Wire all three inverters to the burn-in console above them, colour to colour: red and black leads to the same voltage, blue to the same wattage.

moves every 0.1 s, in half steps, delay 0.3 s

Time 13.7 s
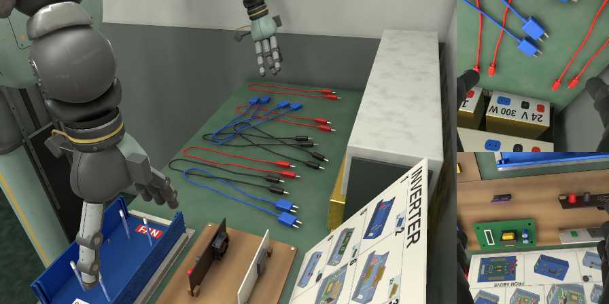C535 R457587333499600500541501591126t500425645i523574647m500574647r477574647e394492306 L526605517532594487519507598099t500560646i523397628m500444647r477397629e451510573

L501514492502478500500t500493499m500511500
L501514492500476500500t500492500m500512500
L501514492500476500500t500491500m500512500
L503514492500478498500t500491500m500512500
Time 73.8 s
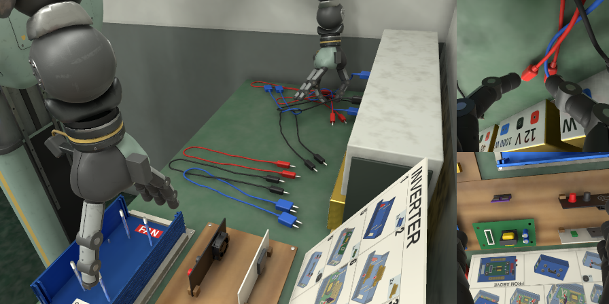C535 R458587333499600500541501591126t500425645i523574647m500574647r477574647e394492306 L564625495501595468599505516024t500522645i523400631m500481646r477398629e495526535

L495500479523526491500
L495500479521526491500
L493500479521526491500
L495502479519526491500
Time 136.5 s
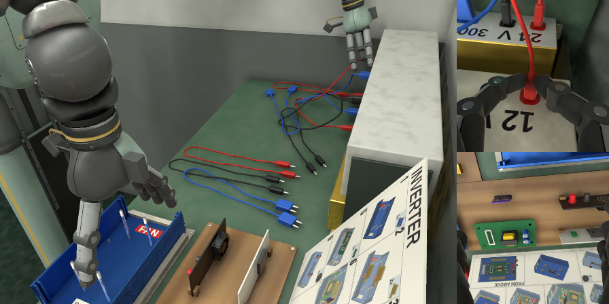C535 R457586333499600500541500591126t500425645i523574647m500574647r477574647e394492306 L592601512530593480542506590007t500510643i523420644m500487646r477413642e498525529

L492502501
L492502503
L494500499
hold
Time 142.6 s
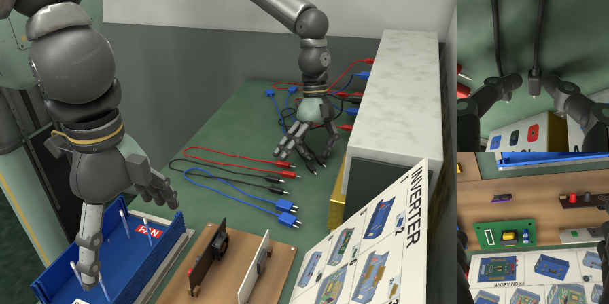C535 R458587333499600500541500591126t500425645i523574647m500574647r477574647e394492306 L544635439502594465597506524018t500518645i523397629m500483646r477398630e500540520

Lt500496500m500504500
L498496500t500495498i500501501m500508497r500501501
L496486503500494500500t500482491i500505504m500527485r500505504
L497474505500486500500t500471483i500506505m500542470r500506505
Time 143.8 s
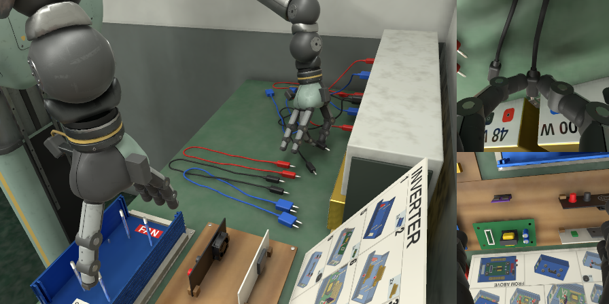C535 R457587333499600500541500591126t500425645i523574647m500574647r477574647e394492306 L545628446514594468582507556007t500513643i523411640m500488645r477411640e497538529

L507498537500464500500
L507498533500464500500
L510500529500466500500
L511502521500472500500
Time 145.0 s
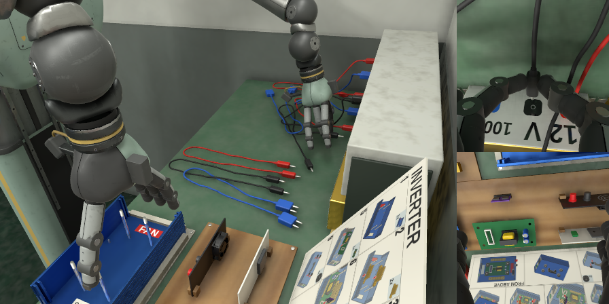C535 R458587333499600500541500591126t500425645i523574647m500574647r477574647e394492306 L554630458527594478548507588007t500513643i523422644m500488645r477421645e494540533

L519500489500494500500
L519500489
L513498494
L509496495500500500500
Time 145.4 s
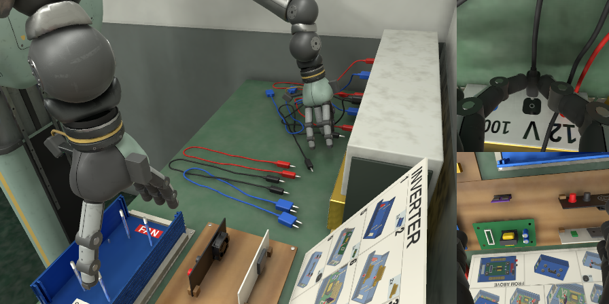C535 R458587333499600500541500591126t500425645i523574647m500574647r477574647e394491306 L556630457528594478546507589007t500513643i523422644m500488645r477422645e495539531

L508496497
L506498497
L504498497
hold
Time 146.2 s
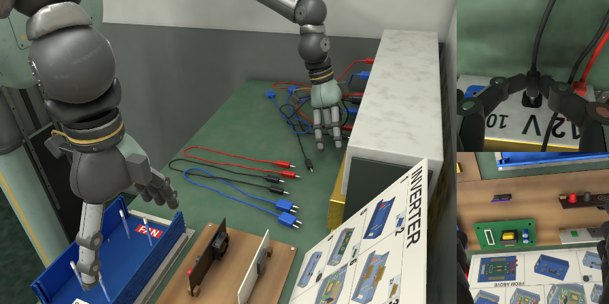C535 R458587333499600500541500591126t500425645i523574647m500574647r477574647e394492306 L560630455528594479545507589007t500513643i523422644m500488645r477422645e497539528

L524500484
L522496487
hold
hold
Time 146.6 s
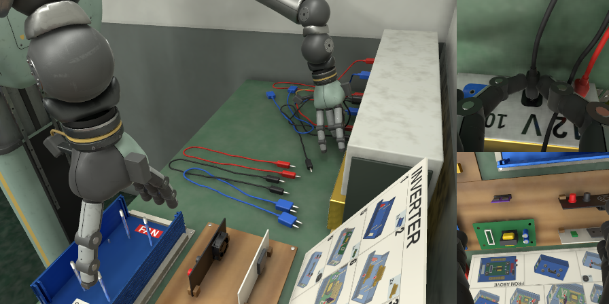C535 R457586333499600500541500591126t500425645i523574647m500574647r477574647e394492306 L562631454527594479546506589007t500512643i523422644m500488645r477422645e498540524

hold
hold
L502498498
L492498503
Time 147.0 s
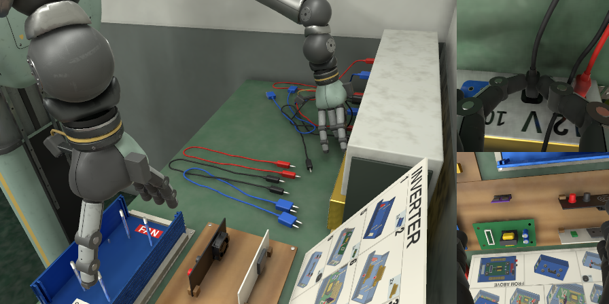C535 R457587333499600500541500591126t500425645i523574647m500574647r477574647e394492306 L563630454528594479546506589007t500512643i523422644m500488645r477422645e498540524

L492498503
hold
L494498501
hold
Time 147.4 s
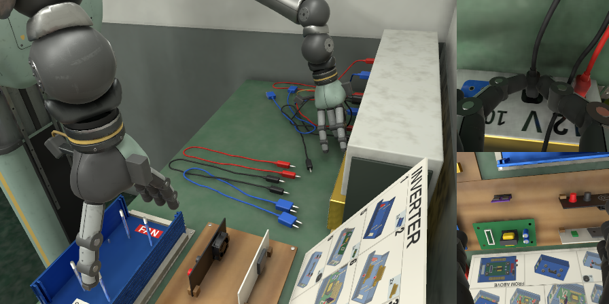C535 R458587333499600500541500591126t500425645i523574647m500574647r477574647e394492306 L562630454529593478545507589007t500512643i523422644m500488645r477422645e498540526

Lt500471482i500500501m500544467
Lt500479489i500494498m500535478r500494497
Lt500495498i500487493m500512494r500483490
Lt500508502i500486492m500494501r500483490
Lt500509501i500487491m500491501r500487491
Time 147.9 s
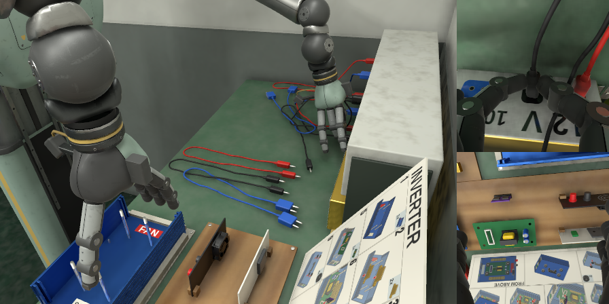C535 R458587333499600500541500591126t500425645i523574647m500574647r477574647e394492306 L562630454529593478545507589007t500512643i523421645m500488645r477422645e497540526

Lt500509501i500487490m500491501r500489492
Lt500507501i500490492m500494501r500492493
Lt500505501m500499500
L498494500
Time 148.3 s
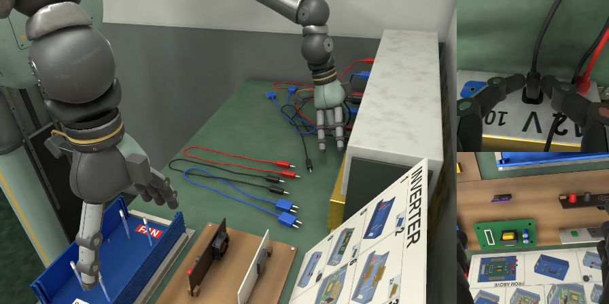C535 R457587333499600500541500591126t500425645i523574647m500574647r477574647e394492306 L562630454528593478546507589019t500519644i523406636m500482646r477405635e497540526

L491476505
L481454509
L475430508t500500501
L471412506t500498500
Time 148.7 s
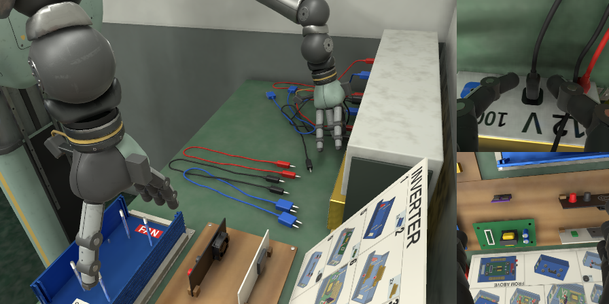C535 R458587333499600500541500591126t500425645i523574647m500574647r477574647e394492306 L561629454528594479545507589027t500523645i523397629m500479646r477398629e497539527

L468400505
L468402501e500458512
L467412493500506500500
L466432487500512502500
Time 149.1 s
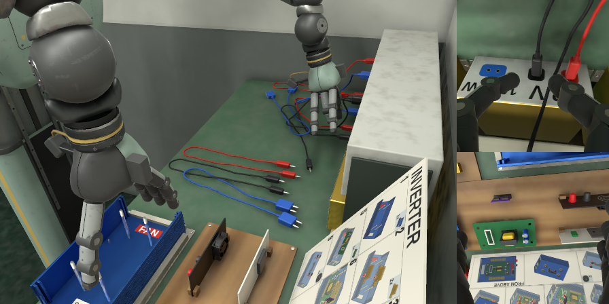C535 R457587333499600500541500591126t500425645i523574647m500574647r477574647e394492306 L556614456528594479545507589027t500524646i523397629m500480646r477397629e495532533

L472460486500522502500
L482478484500532500500
L486490486500536500500
L486492486500536500500
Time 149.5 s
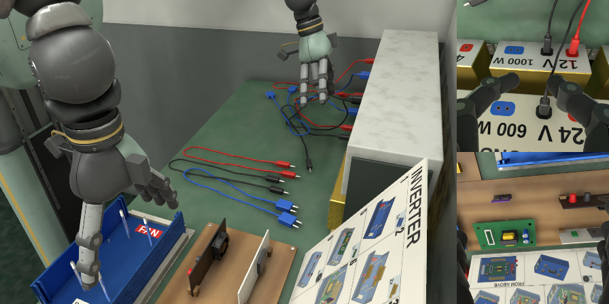C535 R457587333499600500541500591126t500425645i523574647m500574647r477574647e394492306 L549597454527594477551507586026t500523645i523397629m500480646r477397629e495526535

L483496482500536500500
L483498480500534500500
L481498480500534500500
L483498480500536500500
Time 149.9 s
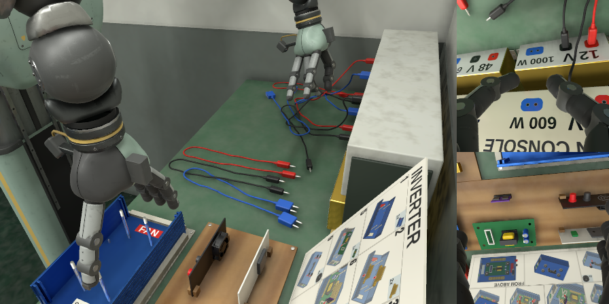C535 R458587333499600500541500591126t500425645i523574647m500574647r477574647e394492306 L546595451520594471572507569026t500523645i523397629m500480646r477397629e495526535

L483498480500536500500
L483498480500536500500e511490480
L481498480500536500500e511482480
L483498480500536500500e515482476
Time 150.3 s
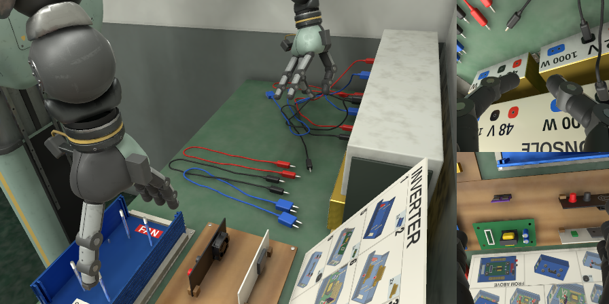C535 R457587333499600500541500591126t500425645i523574647m500574647r477574647e394492306 L543595446511594467588507548026t500523645i523397629m500480646r477397629e497526532

L483500482500534500500e513490476
L485502482500534500500e514492474
L486506484500534500500
L488508484500534500500
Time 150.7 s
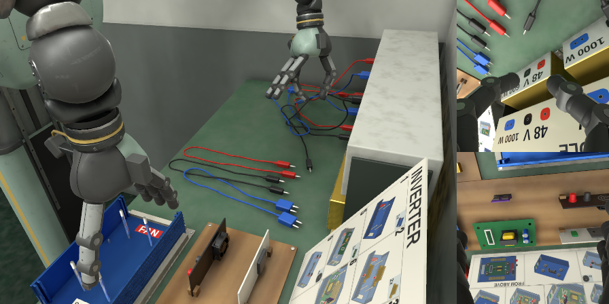C535 R458586333499600500541500591126t500425645i523574647m500574647r477574647e394491306 L539595442502594465597507523026t500523645i523397629m500480646r477397629e499522529

L485520482500530500500
L483538482500524500500
L488568490500514500500
L493592497
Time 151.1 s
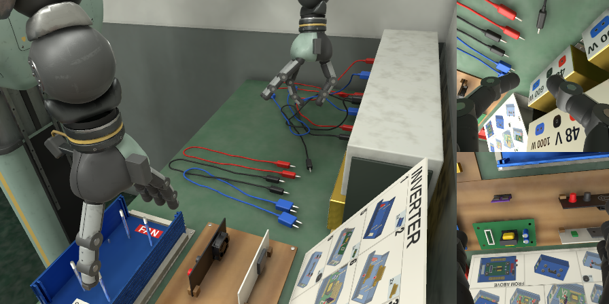C535 R458587333499600500541500591126t500425645i523574647m500574647r477574647e393492306 L537597438493594466600507497026t500523645i523397629m500480646r477397629e501522523

L498596500
L502586502
L510560501
L516534500
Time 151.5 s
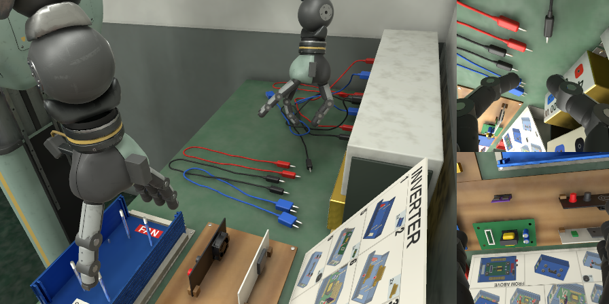C535 R457587333499600500541500591126t500425645i523574647m500574647r477574647e393492306 L535613436489594467599507488026t500523645i523397629m500480646r477397629e502530520

L512512500
hold
hold
hold
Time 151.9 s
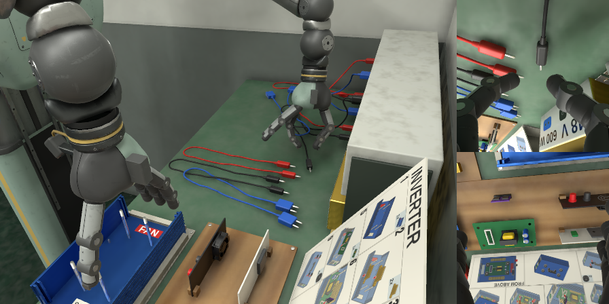C535 R458587333499600500541500591126t500425645i523574647m500574647r477574647e393492306 L538624436489594466599507489026t500523645i523397629m500480646r477397629e502534517

hold
L498514500t500499499m500501500
L498530498
L498538498500502500500t500499500
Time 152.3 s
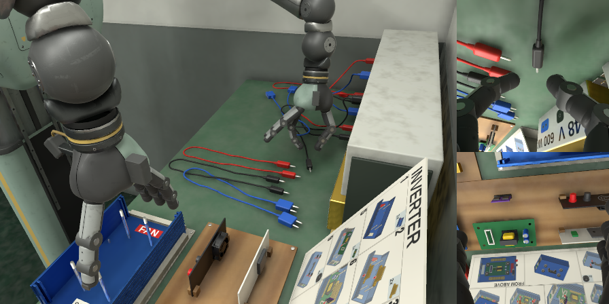C535 R457587333499600500541500591126t500425645i523574647m500574647r477574647e393492306 L538625436490594466599507489026t500523645i523397629m500480646r477397629e502534517

L500536500
L498530502
L498520500
L496512503
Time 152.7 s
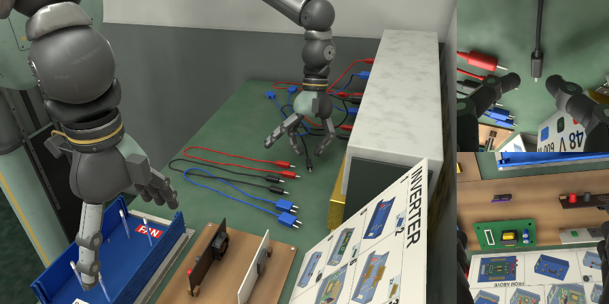C535 R458587333499600500541500591126t500425645i523574647m500574647r477574647e393492306 L538631435489594467599507488024t500522645i523397629m500480646r477397629e502538515

hold
hold
L497500505t500498500m500501500
Lt500495500m500504500
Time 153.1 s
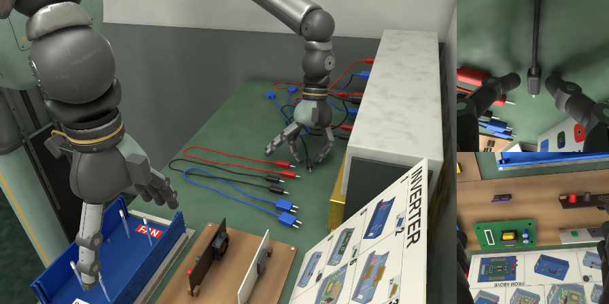C535 R457587333499600500541500591126t500425645i523574647m500574647r477574647e393492306 L538635435490594466599507488024t500521645i523397629m500480646r477397629e502539514

L499498504
Lt500495500m500504500
Lt500495500m500504500
Lt500495500m500504500
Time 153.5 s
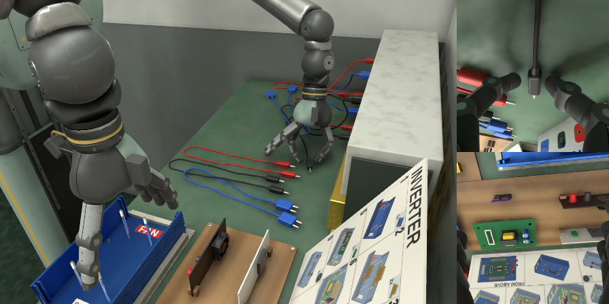C535 R457587333499600500541500591126t500425645i523574647m500574647r477574647e394492306 L538635436490594466599507488020t500519645i523397629m500482646r477397629e502539514

Lt500495500m500505500
L496496503500498500500t500494498i500501501m500509497r500501501
L491488509500494500500t500481491i500504504m500528485r500504503
L486476518500488498500t500470481i500506505m500543469r500506505
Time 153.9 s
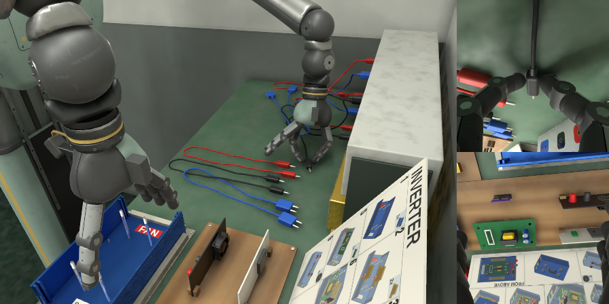C535 R457587333499600500541500591126t500425645i523574647m500574647r477574647e393492306 L538635436489594467599507488012t500515645i523397629m500486647r477397629e502539514

L480458529500478498500t500467478i500507505m500545464r500506505
L475446536500472500500t500467479i500508506m500546465r500506505e482474559
L478444531500468500500t500468480i500505504r500506505
L484450518500466500500t500469480i500502502m500546464r500507505
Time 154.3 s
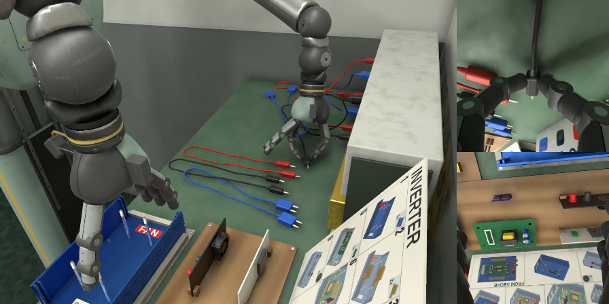C535 R458587333499600500541500591126t500425645i523574647m500574647r477574647e393492306 L536632438492594466600506494007t500512644i523402634m500488646r477402632e500538522

L489452510500464502500r500507504
L493450507500464502500r500507504
L493446507500464500500i500501500r500507504
L491448509500464500500i500502501r500507504
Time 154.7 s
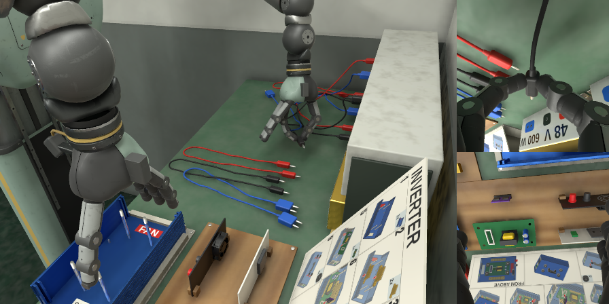C535 R457587333499600500541500591126t500425645i523574647m500574647r477574647e394492306 L532621444501594465598506519007t500512644i523411640m500488646r477409638e496533532

L489452508500464500500i500503502r500507504
L491456507500464500500i500505503r500506503
L491460507500464500500
L493464507500464500500i500502501
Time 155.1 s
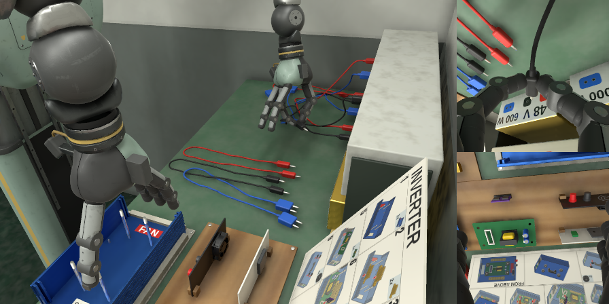C535 R457587333499600500541500591126t500425645i523574647m500574647r477574647e394492306 L531610446510594467589506545007t500512644i523412640m500488646r477417643e494530537

L491468507500464500500
L491472509500464500500i500501500
L494474513500464500500
L501478520500466500500e502476500
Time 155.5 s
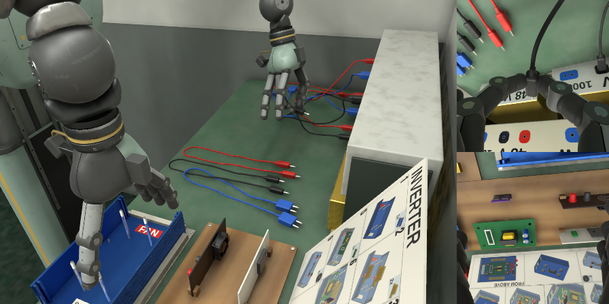C535 R458587333499600500541500591126t500425645i523574647m500574647r477574647e394492306 L530602447519594471573506568007t500512644i523416643m500488646r477422645e493527538

L516480540500472500500i500503501e492468517
L531484564500480502500
L544492581500490502500i500504502
L553496589
